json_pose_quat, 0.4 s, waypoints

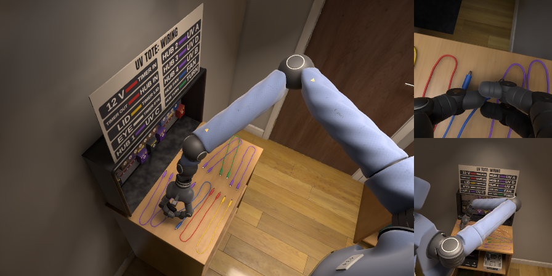R 662 101 52, -12 36 -93, 90 44 5, 0, tips 0 -10 159, 15 4 159, -15 7 160. Base. Camera 311 341 1132, 41 -45 -79, -68 -73 7
{"arm": {"position": [0.662, 0.101, 0.052], "rotation": [0.146, -0.516, -0.835, -0.123], "gripper": 0.000, "thumb": [0.000, -0.010, 0.159], "index": [0.015, 0.004, 0.159], "middle": [-0.015, 0.007, 0.160]}, "base": [0.000, 0.000, 0.000]}

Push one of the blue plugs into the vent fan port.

{"arm": {"position": [0.663, 0.101, 0.088], "rotation": [0.130, -0.362, -0.903, -0.188], "thumb": [0.000, -0.006, 0.156], "index": [0.015, 0.002, 0.159], "middle": [-0.015, 0.004, 0.159]}}
